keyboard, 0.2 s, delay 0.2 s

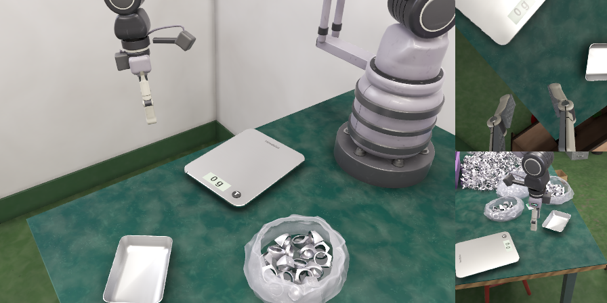R -138 394 636, 9 99 -13, 23 -15 -96, 40. Camera 1329, 0 61 79, 100 0 0

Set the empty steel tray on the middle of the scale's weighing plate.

> a1 f24 s38 k1 e3 l1
